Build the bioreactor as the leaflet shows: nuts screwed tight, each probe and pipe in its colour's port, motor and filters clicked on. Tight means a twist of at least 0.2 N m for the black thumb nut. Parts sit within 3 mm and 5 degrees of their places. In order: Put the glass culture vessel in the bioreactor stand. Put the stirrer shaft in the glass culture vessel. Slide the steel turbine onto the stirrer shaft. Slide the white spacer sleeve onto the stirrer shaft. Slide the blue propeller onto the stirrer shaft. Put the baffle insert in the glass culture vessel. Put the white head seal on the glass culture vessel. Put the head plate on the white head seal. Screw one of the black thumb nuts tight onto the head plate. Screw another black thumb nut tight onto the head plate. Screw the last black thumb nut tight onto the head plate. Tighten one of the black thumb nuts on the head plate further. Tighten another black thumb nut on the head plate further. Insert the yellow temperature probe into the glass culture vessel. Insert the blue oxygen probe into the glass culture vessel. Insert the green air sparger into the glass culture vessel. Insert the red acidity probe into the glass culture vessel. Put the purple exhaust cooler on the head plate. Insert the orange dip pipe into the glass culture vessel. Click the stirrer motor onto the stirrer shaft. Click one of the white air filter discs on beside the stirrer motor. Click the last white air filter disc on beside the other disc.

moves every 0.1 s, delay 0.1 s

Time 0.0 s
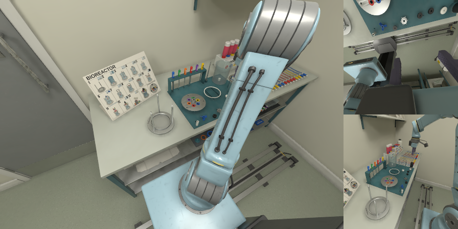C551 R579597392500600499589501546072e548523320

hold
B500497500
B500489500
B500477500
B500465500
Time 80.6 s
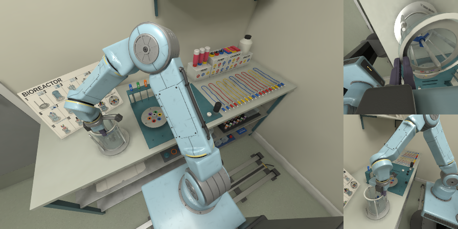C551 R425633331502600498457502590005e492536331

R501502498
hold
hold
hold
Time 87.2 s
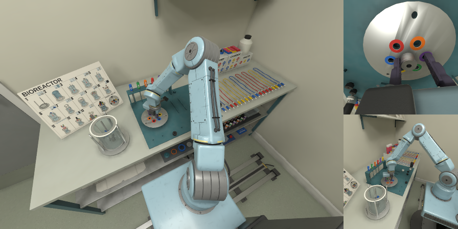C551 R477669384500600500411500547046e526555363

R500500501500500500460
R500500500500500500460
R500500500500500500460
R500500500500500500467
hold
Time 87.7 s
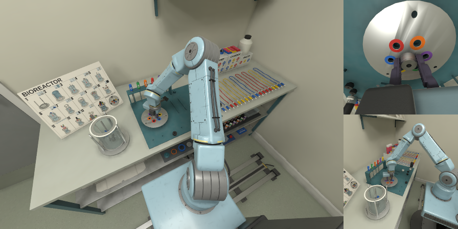C551 R477669384500600500411500547030e526555363

hold
hold
hold
R499486499
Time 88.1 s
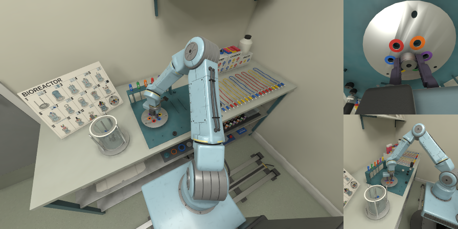C551 R477669384500600500411500547029e526555363

R498473496500503500500e508485488
R493465491501518501500
R491462485501534501500
R488464481501542501500
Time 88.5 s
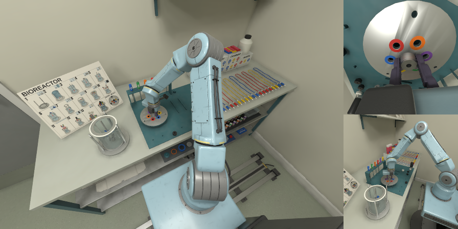C551 R476661382501600499418501557029e527550359

R488466479501544501500
R488468479501545500500
R487468478501546500500
R488468478501545500500
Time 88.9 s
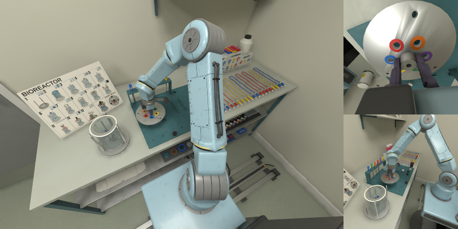C551 R471647373501600500470500595029e521538346

R488468479501545500500
R488467479501545500500
R488468478501544500500e492483470
R488469479500543500500e494485471
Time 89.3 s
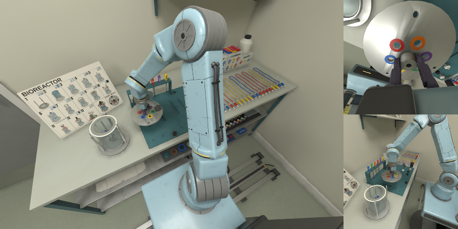C551 R466635363501600500538500592029e516528331

R489470480500542500500
R491474483500534499500
R494481489500523499500
R497489496500512499500
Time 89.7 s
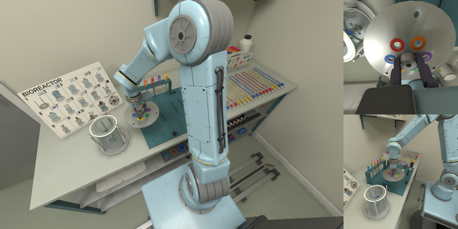C551 R461624355501600499584500554029e514522320

R499494499501504500500
hold
hold
hold
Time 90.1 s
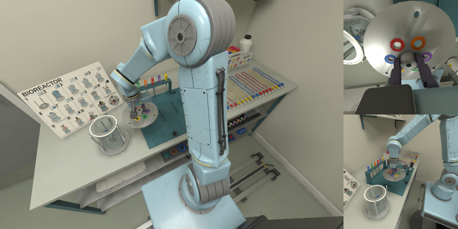C551 R460623354500600499590500544029e514521317

R501495500500500498500
hold
hold
hold
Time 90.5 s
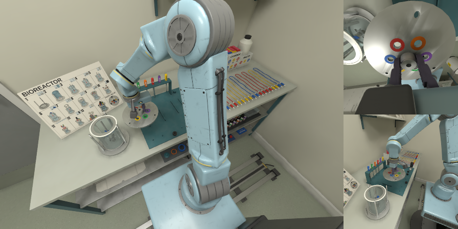C551 R460622354502600499590499544029e513522317

R488492496501499500500
R474488493501498500500
R462486490500497499500
R457487490500497499500
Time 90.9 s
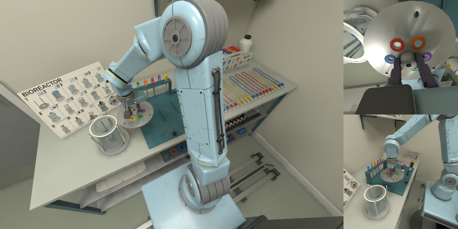C551 R453620352501600499589499546029e511522318

R454490489
R453493488
R453495488
R455496489
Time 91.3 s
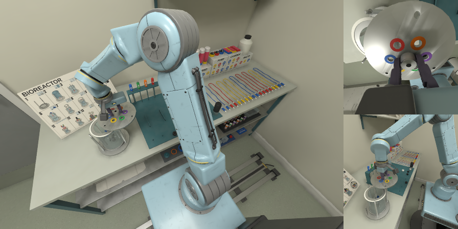C551 R433618347502600499588499548029e500526321

R458496490
R465498491
R479504494
R492510497
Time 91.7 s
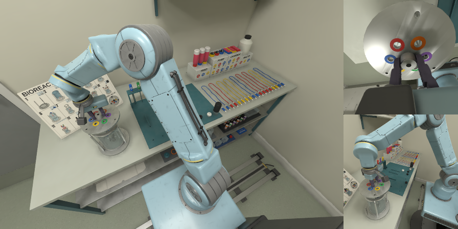C551 R416619342502600499588499548029e488533323

R500509500
R502506500
R502504500
R502504500
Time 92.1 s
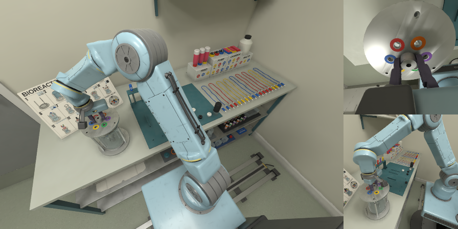C551 R415625342502600499588499548029e485535325

R502504500
R501503499
R500501500
hold
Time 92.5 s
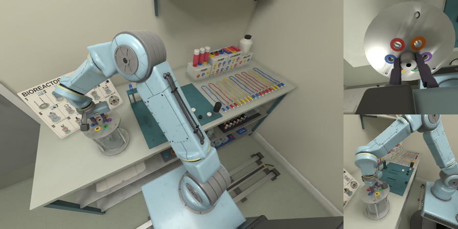C551 R415628342502600499588499548029e484536325

hold
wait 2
R500500499
R500504499
R500506500
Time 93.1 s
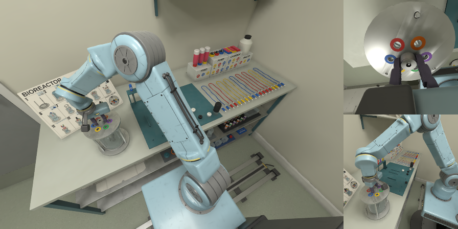C551 R415630342502600499588499548029e483537326

R500503500e500504505
Re501503505
R500499500
hold
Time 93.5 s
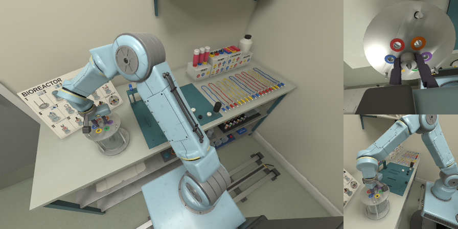C551 R415632342501600499588499548029e483538328

hold
R500503500500500500512
hold
hold
hold
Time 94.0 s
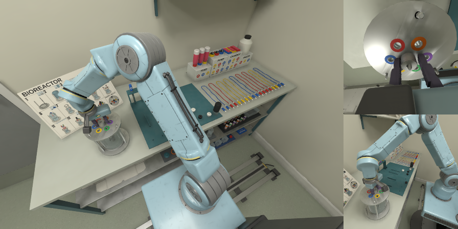C551 R415632342500600499588500548039e483538328

hold
R498499499
R497498498
hold
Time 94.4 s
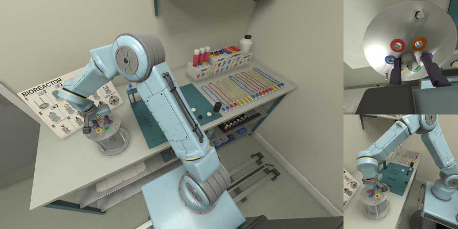C551 R414632342501600499588499548041e482539328

hold
hold
R501486500
R504473501500500500497
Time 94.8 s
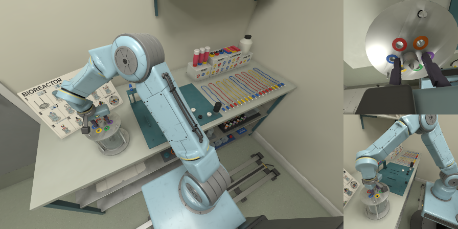C551 R414631342501600499588499548041e482539328

R514471501500496500500
R526479502500491500500
R539492504500486500500
R547503504500482500500
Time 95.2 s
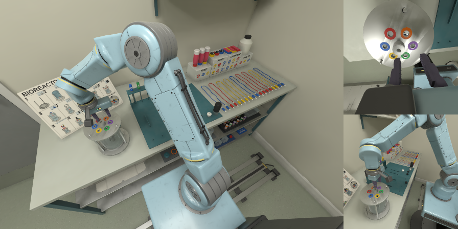C551 R422621343501600500583500556038e490532324

R550510505500481500500
R551513505501481500500
R551518504500481500500
R550521504500482499500
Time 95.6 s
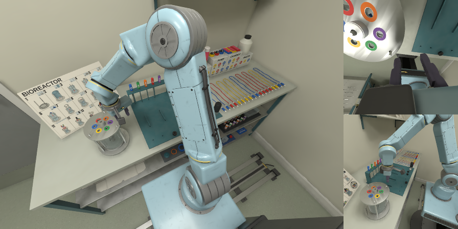C551 R444625345500600500564500577038e504526322

R549525505500483499500
R548527505500483500500
R547529505500483500500
R546529504500484500500
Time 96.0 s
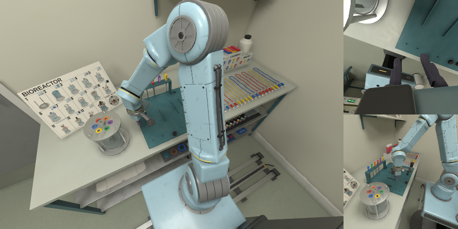C551 R465637347500600500541500591038e513524324

R547530504500484500500
R546529505500484500500e516507517
R546529504500483500500e515509519
R545528504501483500500e511509518
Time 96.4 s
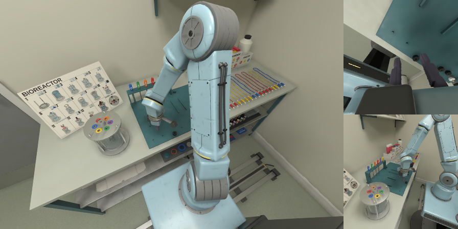C551 R486650349500600500517500599038e520527330

R546529504501483500500e507511518
R544528504500485500500
R535522503500488500500
R524514502500491500500
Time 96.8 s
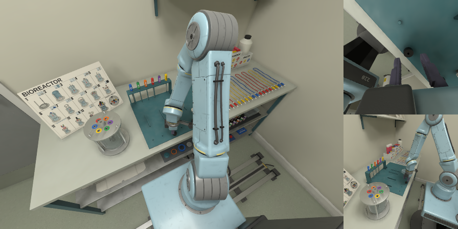C551 R505662351499600499493500600038e524532339

R512507502
R504502501
hold
hold
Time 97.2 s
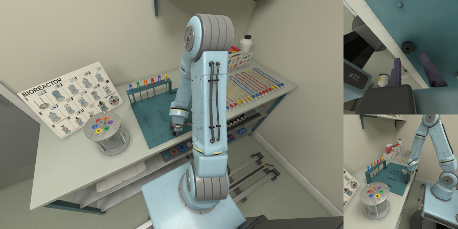C551 R510665352499600500487500599038e523534341

hold
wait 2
R495506499
R490512499
R490514498500499499500
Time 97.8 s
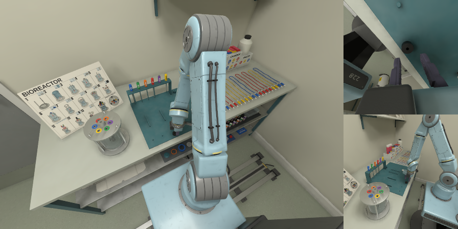C551 R509666352499600500488500599038e520534342

R496513499
R498511500e456513498
R499509503
R499506505
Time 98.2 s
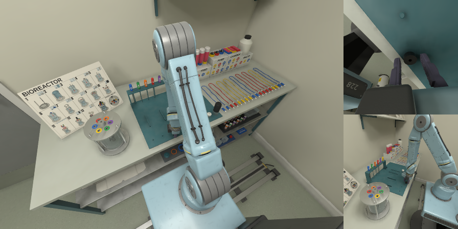C551 R506671351500600500487500599038e500539342

R500503504
hold
hold
R500500500500500500462
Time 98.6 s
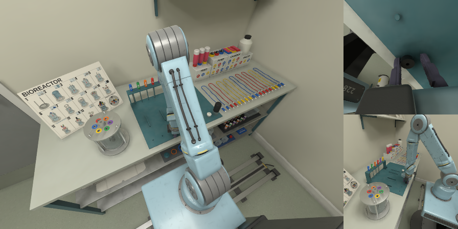C551 R506673352500600500487500599038e498541343

hold
hold
hold
hold
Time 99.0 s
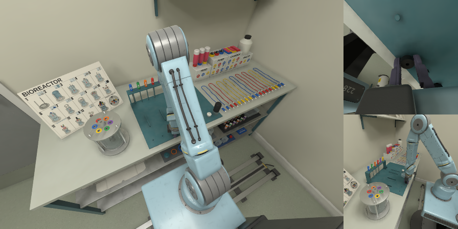C551 R506673352500600500487500599025e498541343

hold
hold
hold
R499496500
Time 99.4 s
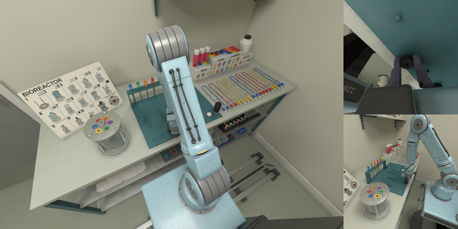C551 R506673352500600500487500599024e498541343

R498491500
R499490499e539489502
R499490500e545491503
R498489501e539492501
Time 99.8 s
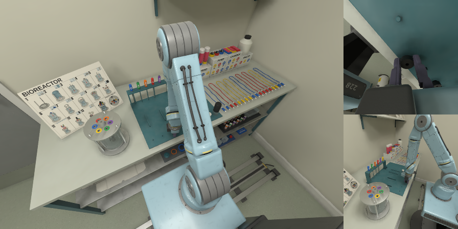C551 R505670352500600500487500599024e507538343

R495487499500498500500e529492497
R484482496500490500500e522490491
R475477493500482500500
R467473492500478501500
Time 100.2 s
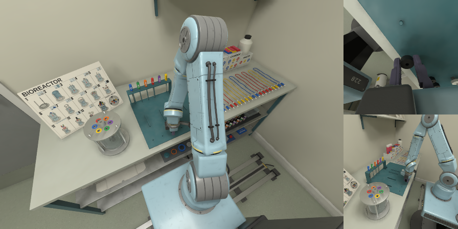C551 R502664352500600500480500598024e521534341

R461470491500476501500
R459468491499474500500
R458468490499474500500
R458468490500475500500
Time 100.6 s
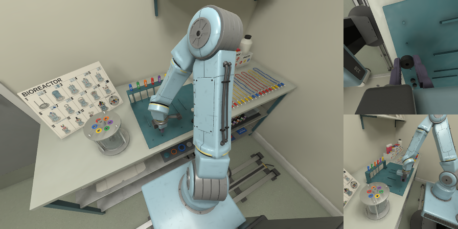C551 R486651348500600500447500585024e526529335

R459469490500475500500
R459469491499475500500
R460469491499475500500
R460469490499475500500
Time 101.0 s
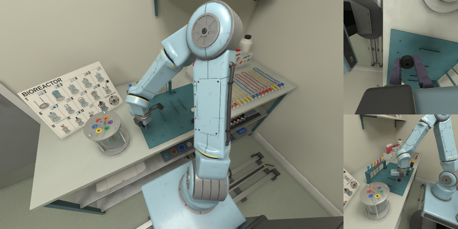C551 R468637343500600500419500559024e524527332

R459469490500475500500
R458472491500475500500e485507509
R457477490500474500500
R457485491499473500500
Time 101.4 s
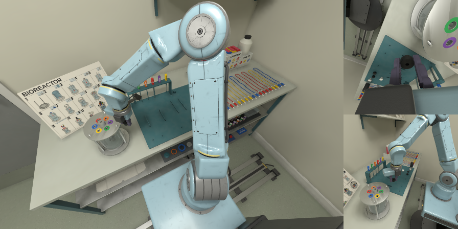C551 R450624339501600499403501525024e519529333

R457493490499473500500
R458501491500474500500
R456506490500474500500
R458509490500475500500
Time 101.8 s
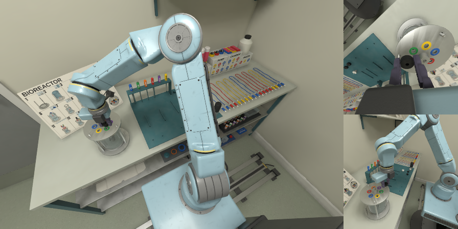C551 R431620334501600499401501484024e505536339

R460510491500475500500
R467508492500479501500
R477505495500486501500
R488502497500492500500
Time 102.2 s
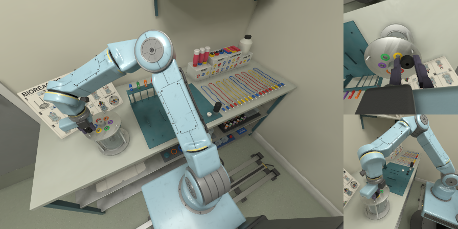C551 R415624330502600499413501450024e490544342

R496501499
hold
hold
hold
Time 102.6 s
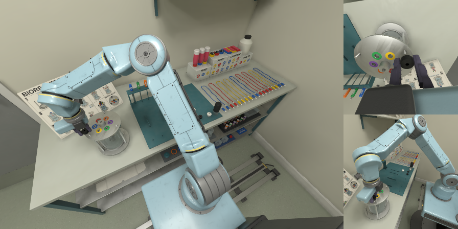C551 R412624329502600499417501444024e487546342

hold
hold
R501505500501500502500
R502511501
R501512501500500502500
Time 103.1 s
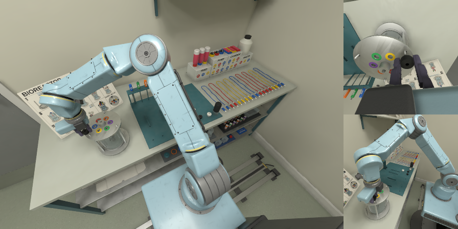C551 R412626329500600500417500444024e487546342

R500510501e499506507
R500508500e498506506
R500509500
R499505500
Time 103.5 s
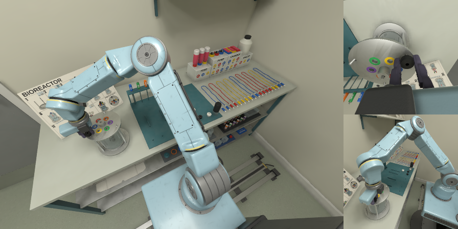C551 R412630329500600499417499445024e487548344

R499501500
hold
hold
R500501499500513500500
R500501497500527500500
